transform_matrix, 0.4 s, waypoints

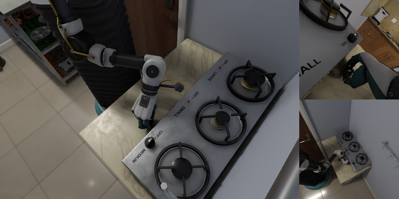R 351 -495 27, 0 0 -100, -32 -95 0, 29, tips 15 24 124, 24 69 125, 7 68 125, -10 40 61, -21 40 55. Base. Camera 461 -792 683, -16 51 -84, 98 15 -9
matrix: 0.946 -0.325 0.004 0.351 -0.325 -0.946 -0.003 -0.495 0.005 0.001 -1.000 0.027; gripper: 0.029; thumb: 0.015 0.024 0.124; index: 0.024 0.069 0.125; middle: 0.007 0.068 0.125; ring: -0.010 0.040 0.061; little: -0.021 0.040 0.055
base: 0.000 0.000 0.000

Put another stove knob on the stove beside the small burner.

matrix: 1.000 0.001 0.005 0.386 0.001 -1.000 0.001 -0.465 0.005 -0.001 -1.000 0.089; gripper: 0.014; thumb: 0.016 0.037 0.121; index: 0.023 0.063 0.124; middle: 0.006 0.062 0.123; ring: -0.010 0.041 0.057; little: -0.021 0.040 0.052
